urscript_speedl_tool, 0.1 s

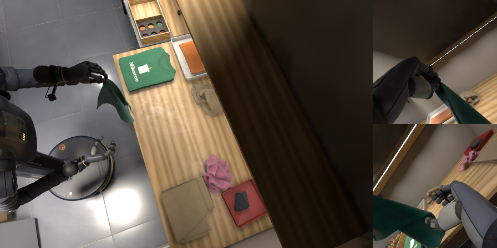R -332 1136 277, 34 0 94, 94 0 -34, 43, tips 15 18 124, 21 76 125, 4 76 125, -13 77 121, -27 78 109. L -292 857 472, 72 69 10, -68 73 -10, 0, tips 16 -47 121, 22 -57 126, 4 -55 125, -12 -51 122, -28 -52 109. Base. Camera 2136, 7 95 32, 100 -7 0

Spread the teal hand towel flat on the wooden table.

speedl(in_tool([0.000, 0.000, 0.000, 0.00, 0.00, 0.00]), a=5) # right
rq_move(139) # right
set_thumb([0.000, 0.000, 0.000]) # right
set_index([0.000, 0.000, 0.000]) # right
set_middle([0.000, 0.000, 0.000]) # right
set_ring([0.000, 0.000, 0.000]) # right
set_little([0.000, 0.000, 0.000]) # right
speedl(in_tool([0.000, 0.000, 0.000, 0.00, 0.00, 0.00]), a=5) # left
rq_move(255) # left
set_thumb([0.000, 0.000, 0.000]) # left
set_index([0.000, 0.000, 0.000]) # left
set_middle([0.000, 0.000, 0.000]) # left
set_ring([0.000, 0.000, 0.000]) # left
set_little([0.000, 0.000, 0.000]) # left
set_base([0.000, 0.000, 0.00])
